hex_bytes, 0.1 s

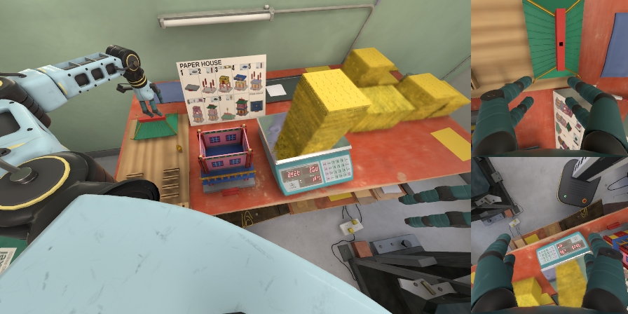R 361 272 39, 0 100 0, -98 0 22, 112, tips 19 -66 131, 19 66 131, -19 66 131, -19 -66 131. L -347 489 531, -1 99 13, -9 -13 99, 52, tips 18 34 131, 19 -34 131, -19 -34 131, -19 34 131. Base. Head 25 60. Camera 1468, 0 87 50, 100 0 0

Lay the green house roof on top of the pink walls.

7FF8047FF80080080000080080080080080080080080080080080080089D83D8797E98147CA893800800800800800800800800800800800800800800800800800
